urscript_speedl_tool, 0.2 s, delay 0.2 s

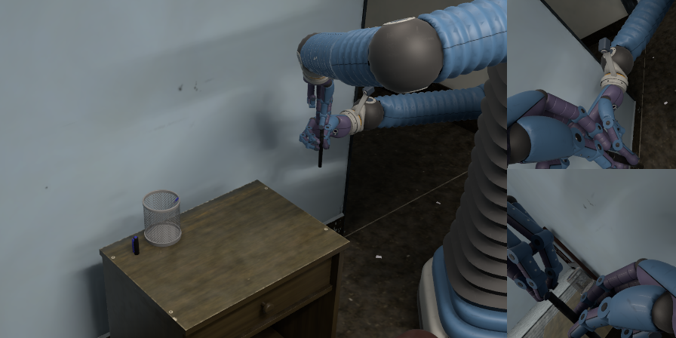R 187 977 1657, -17 -1 -98, -98 0 17, 6, tips 15 31 144, 24 52 143, 6 52 142, -10 36 58. L 182 909 1649, 2 100 -3, -11 -3 -99, 4, tips 15 -33 144, 24 -52 143, 6 -52 142, -8 -32 71. Camera 1560, 1 54 84, 100 -2 0

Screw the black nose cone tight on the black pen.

speedl(in_tool([0.000, 0.000, 0.000, 0.00, 0.00, 0.00]), a=5) # right
rq_move(255) # right
set_thumb([0.000, 0.000, 0.000]) # right
set_index([0.000, 0.000, 0.000]) # right
set_middle([0.000, 0.000, 0.000]) # right
set_ring([0.000, 0.000, 0.000]) # right
speedl(in_tool([-0.003, 0.001, 0.002, 0.00, 0.00, 0.61]), a=5) # left
rq_move(252) # left
set_thumb([0.000, 0.000, 0.000]) # left
set_index([0.000, 0.000, 0.000]) # left
set_middle([0.000, 0.000, 0.000]) # left
set_ring([0.000, 0.000, 0.000]) # left
